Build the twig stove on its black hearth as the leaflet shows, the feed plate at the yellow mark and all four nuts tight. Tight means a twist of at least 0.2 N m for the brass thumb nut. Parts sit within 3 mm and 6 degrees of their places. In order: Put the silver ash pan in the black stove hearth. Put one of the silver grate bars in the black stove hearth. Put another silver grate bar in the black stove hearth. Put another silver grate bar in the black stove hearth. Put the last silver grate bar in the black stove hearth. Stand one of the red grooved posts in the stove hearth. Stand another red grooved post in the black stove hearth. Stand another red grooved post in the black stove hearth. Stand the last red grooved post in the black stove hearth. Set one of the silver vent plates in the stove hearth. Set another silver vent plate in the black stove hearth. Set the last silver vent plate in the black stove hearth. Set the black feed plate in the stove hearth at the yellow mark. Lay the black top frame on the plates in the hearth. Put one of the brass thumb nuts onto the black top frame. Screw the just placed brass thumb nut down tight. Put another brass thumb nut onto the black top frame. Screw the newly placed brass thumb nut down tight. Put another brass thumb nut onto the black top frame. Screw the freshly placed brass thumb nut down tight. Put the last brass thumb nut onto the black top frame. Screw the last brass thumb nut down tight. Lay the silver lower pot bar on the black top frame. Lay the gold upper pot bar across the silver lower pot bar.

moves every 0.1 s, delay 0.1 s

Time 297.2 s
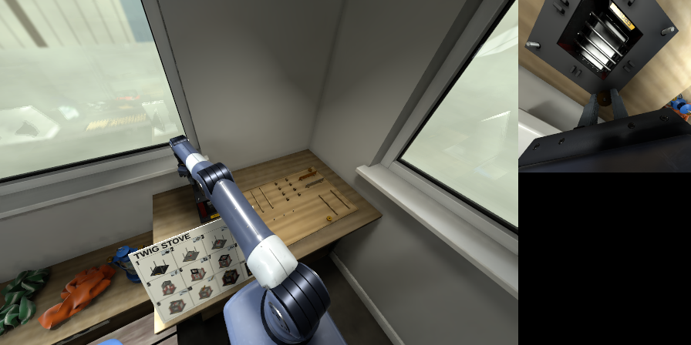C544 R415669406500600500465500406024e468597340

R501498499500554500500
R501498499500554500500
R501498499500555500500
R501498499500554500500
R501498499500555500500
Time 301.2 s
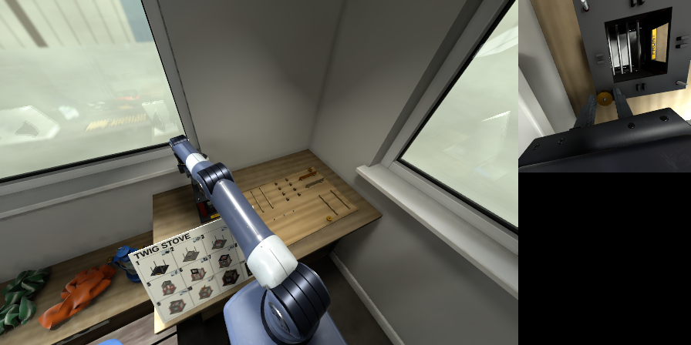C544 R415668406500600500568500426033e468597340

R501499500500446500500
R501499499500445501500
R501499499500447500500
R501499500501455500500
R501500500500467500467
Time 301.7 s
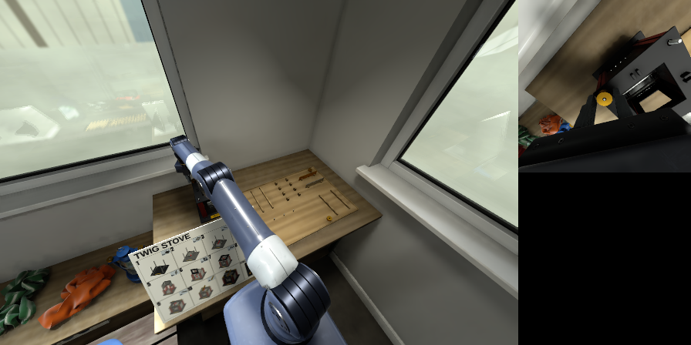C544 R415668406500600500598500518033e467597340

R502499499500494500500
R502499499500521501500
R501499499500541501500
R501499499500551500500
R501499499500555500500
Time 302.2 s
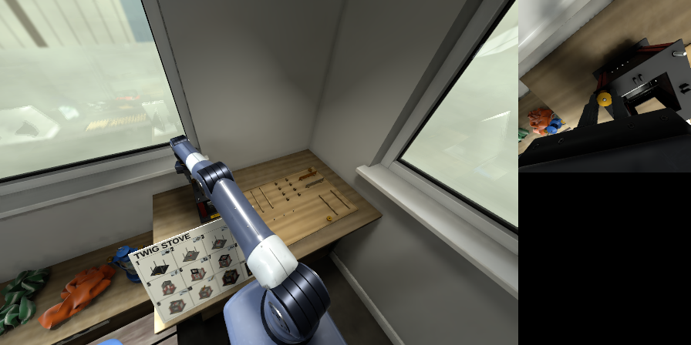C544 R415669406500600500600500505024e468596340

R501499499500555500500
R501499499500554500500
R501498499500554500500
R501498499500554500500
R501498499500555501500
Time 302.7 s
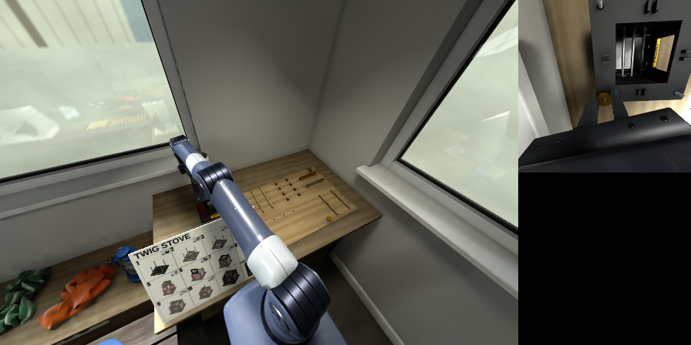C544 R415669406501600500547500411024e467597340

R501498499500555501500
R501498499500554500500
R501498499500554500500
R501498499500554500500
R501498499500555500500
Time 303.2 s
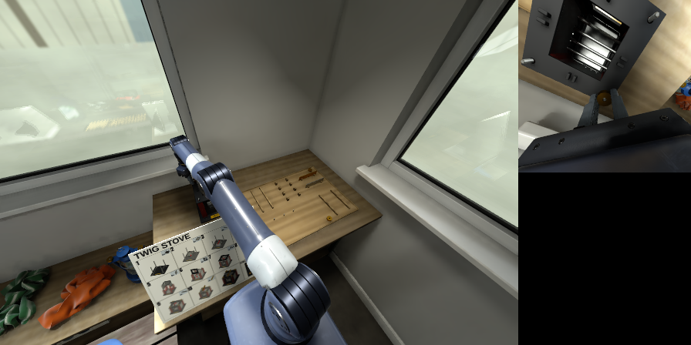C544 R415669406500600500448500415024e467597340

R501498499500556500500
R501498499500554500500
R501498499500555500500
R501498499500555500500
R501498499500555500500
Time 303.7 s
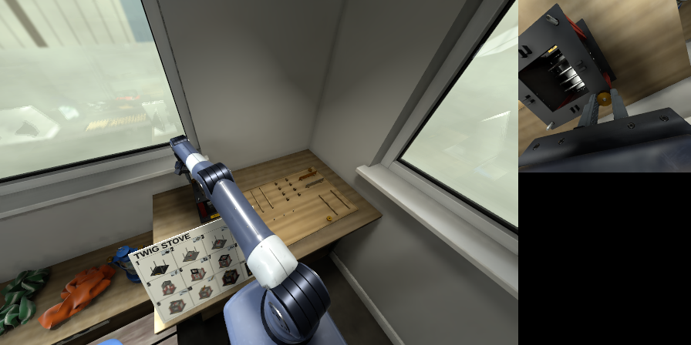C544 R415669406500600499400500503024e468597340

R501498499500555500500
R501498499500555500500
R501498499500554500500
R501498499500555500500
R501498499500556500500
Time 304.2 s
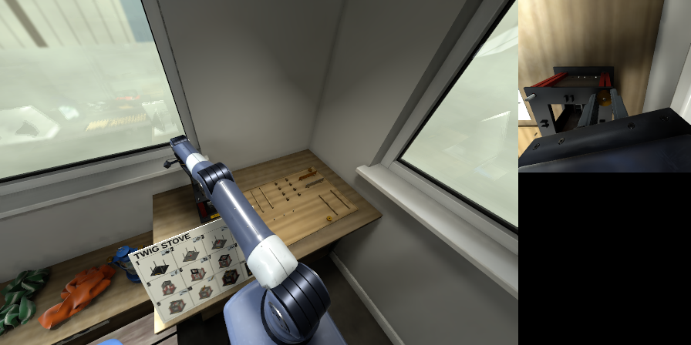C544 R415669406500600499451500587024e468597340

R501498499500553500500
R501498499500546500500
R501498499500536500500
R501498499500521500500
hold
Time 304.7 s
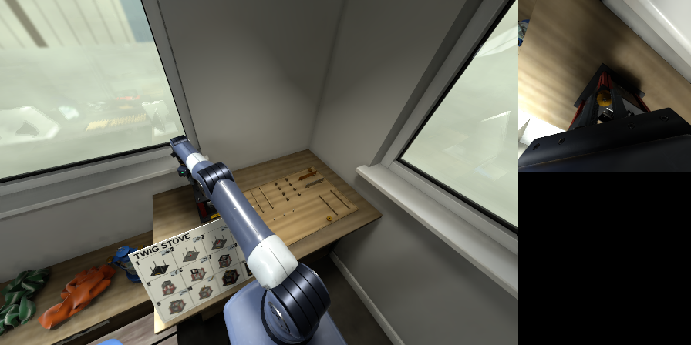C544 R415669406500600500532500595024e468597340

R501498499500501500500
hold
R501498499500498500510
R501498499500486500509
R502498499500471500500
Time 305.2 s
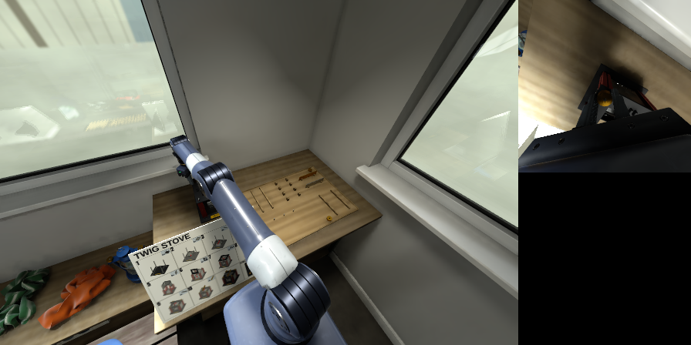C544 R415668406500600500526500597034e468597340

R502500499500458500500
R502500500500449500500
R501500500500446500500
R502499499500446500500
R502499499500445500500
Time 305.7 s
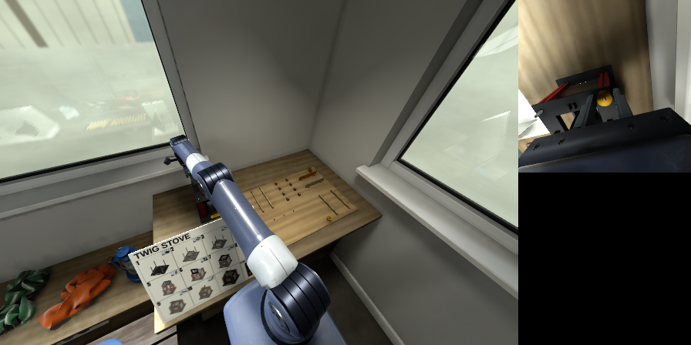C544 R415669406500600499439501579033e468597340

R501498499500445500500
R501499499500446500500
R501499499500446500500
R502499499500445500500
R502499499500445500500
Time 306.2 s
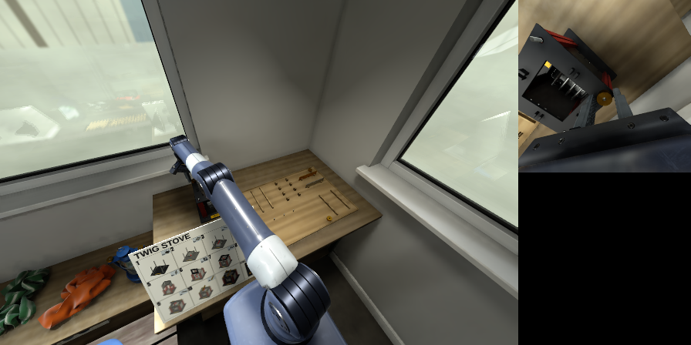C544 R415668406500600500400500497033e467597340

R501499500500445500500
R501499500500446500500
R501499499500446500500
R501499499500445500500
R501499499500445500500
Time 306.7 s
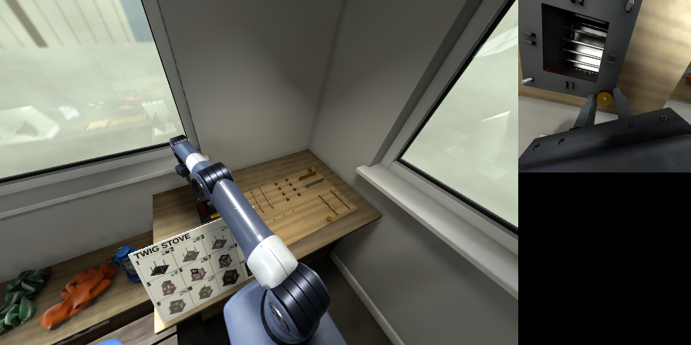C544 R415668406500600500461500408033e467597340

R502499500500445500500
R502499500500447500500
R501499499500446500500
R501499499500445500500
R501499499500445500500
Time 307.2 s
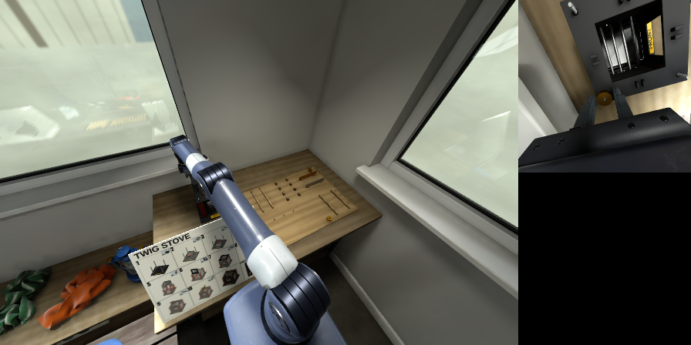C544 R415668406500600500560500420033e467597340

R501499500500446500500
R501499500500446500500
R501499499500445500500
R502499499500447501500
R501499499500455501500
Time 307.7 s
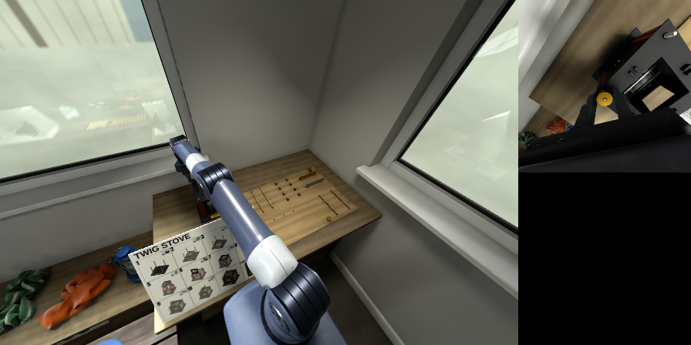C544 R415669406500600500600500509033e468597340

R501499500501466500467
R501499499501494500500
R501499499500522500500
R501499499500541500500
R501499499500550500500
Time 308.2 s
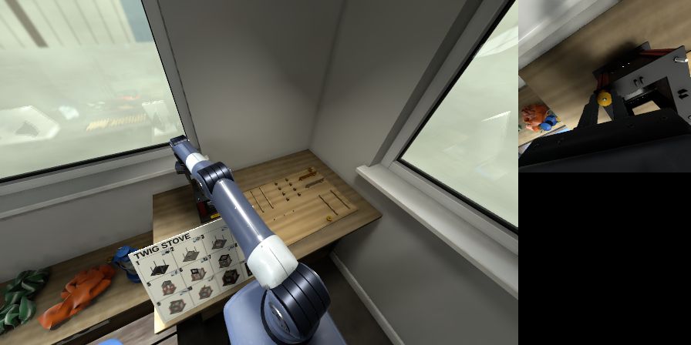C544 R415669406500600500599500514024e468596340

R501499499500553501500
R501499499500554501500
R501498499500555500500
R501498499500555500500
R501498499500555501500
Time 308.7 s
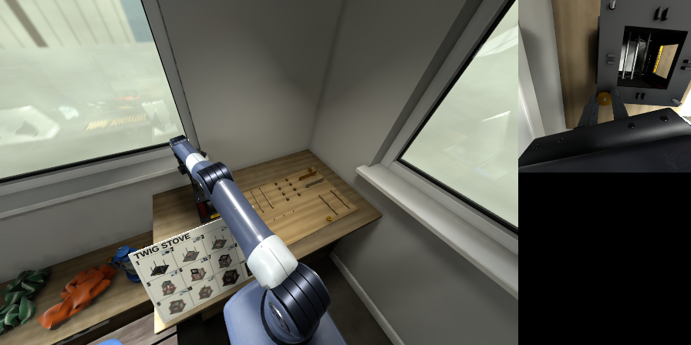C544 R415669406501600500556500417024e467597340

R501498499500554501500
R501498499500553500500
R501498499500555500500
R501498499500555500500
R501498499500554500500
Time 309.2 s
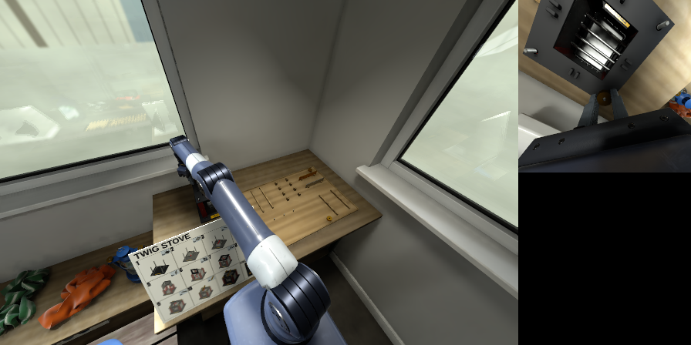C544 R415669406501600500458500409024e467597340

R501498499500554500500
R501498499500554500500
R501498499500550500500
R501498499500544500500
R501498499500538500500
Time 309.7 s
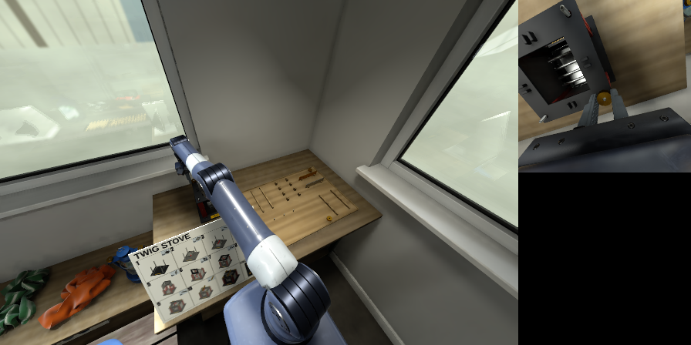C544 R415669406501600499404500474024e467598340

R501498499500532500500
R501498499500524500500
R501498499500518500500
R501498499500511500500
hold
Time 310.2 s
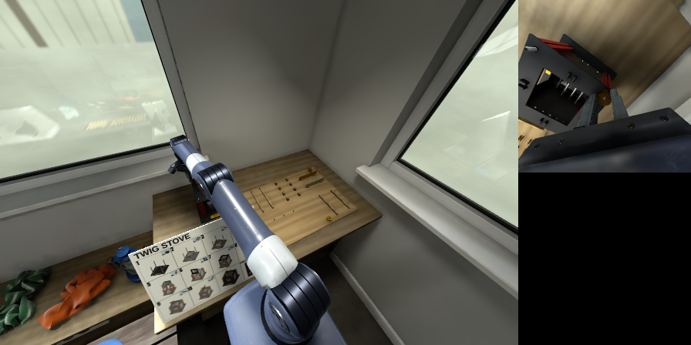C544 R415669406500600499403501523024e467598340

hold
R501498499501513500500
R501498499501525500500
R501498499500530500500
R501498499500528501500
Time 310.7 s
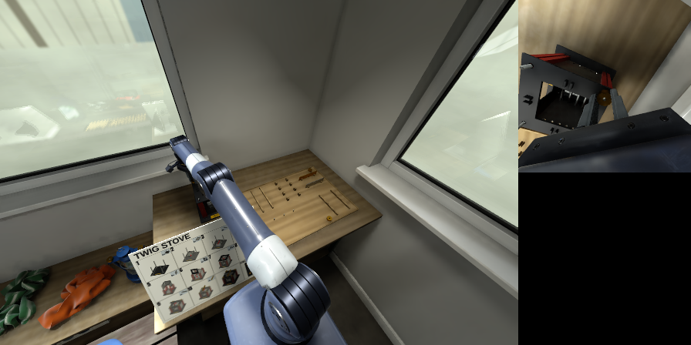C544 R415669406501600500414501551024e467597340

R501498499500518501500
hold
hold
R501498499500501500511
hold
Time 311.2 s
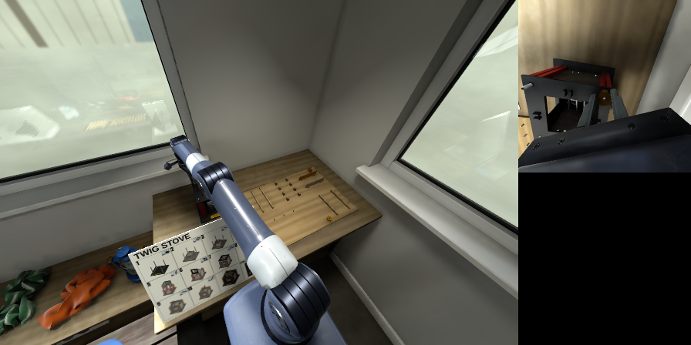C544 R415669406500600500423500563025e468597340

hold
hold
hold
hold
R502491499
R503481499
